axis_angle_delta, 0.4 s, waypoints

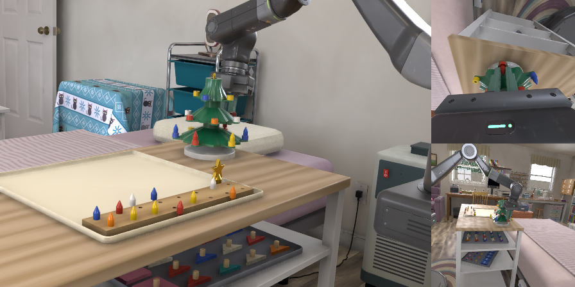R 707 2 876, -10 23 -97, -92 -38 0, 10. Base. Camera -381 1074 1158, 70 -67 -22, -68 -73 6

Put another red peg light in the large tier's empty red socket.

position: 0.0 0.0 -0.4; gripper: 0.8
base: 0.0 0.0 0.0
